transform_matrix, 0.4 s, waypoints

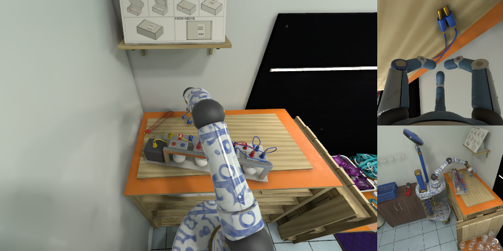R 753 53 957, 46 -21 -87, 88 24 41, 19, tips 0 -17 132, 15 9 132, -15 9 132. Base. Head -3 46. Camera 21 147 1597, 70 -4 -72, -5 -100 0
matrix: -0.121 0.881 0.457 0.753 0.949 0.237 -0.206 0.053 -0.290 0.409 -0.865 0.957; gripper: 0.019; thumb: 0.000 -0.017 0.132; index: 0.015 0.009 0.132; middle: -0.015 0.009 0.132
base: 0.000 0.000 0.000
head: -0.052 0.800

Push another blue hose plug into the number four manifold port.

matrix: -0.416 0.773 0.478 0.788 0.784 0.572 -0.243 0.069 -0.461 0.274 -0.844 0.913
head: -0.052 0.801
